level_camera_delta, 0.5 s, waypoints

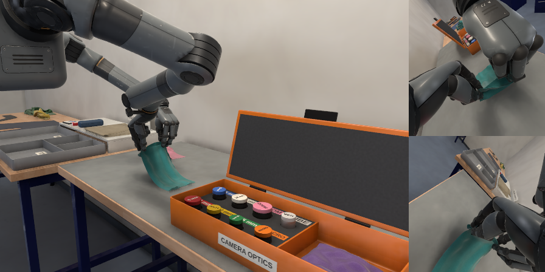R -222 277 1108, 11 99 9, -65 0 76, 0, tips 15 37 124, 24 51 125, 6 50 125, -14 43 56. L -149 279 1167, -7 100 -6, -64 1 76, 0, tips 17 -36 124, 24 -52 125, 6 -48 125, -14 -42 56. Camera 397, 0 21 98, 100 0 0

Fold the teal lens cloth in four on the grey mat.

R491427494500500500500t504522492i499488495m500490494r500500500 L491427494500500500500t502479492i499509496m500508495r500500501
